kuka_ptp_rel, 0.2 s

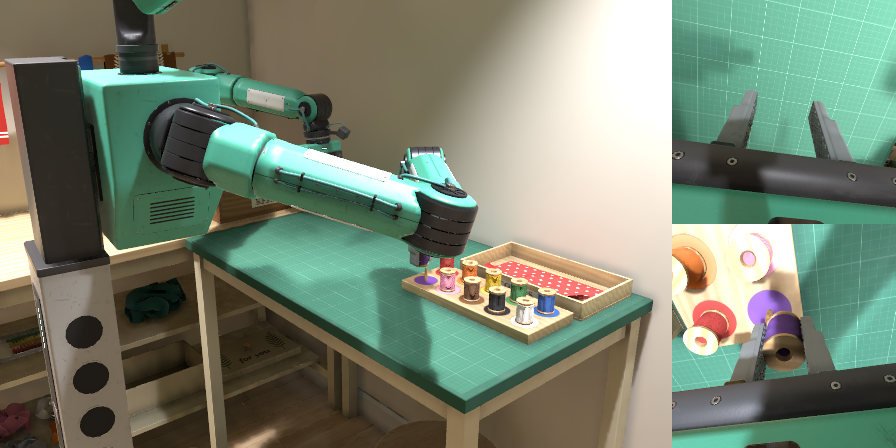R joints 68 45 -77 105 -105 92 -39, 564 -215 884, -1 0 -100, -99 -12 1, 31. L joints 94 45 -98 112 -88 75 -16, 537 157 960, 2 -15 -99, -99 -12 0, 50. Torso joints 634. Base. Camera -276 -1254 1395, 49 81 -31, 85 -52 -2

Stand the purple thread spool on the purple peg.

R: PTP_REL {A1 0.10, A2 -1.16, A3 -0.11, A4 -2.34, A5 -0.23, A6 -0.31, A7 -1.15}
R: GRIP(21.5)
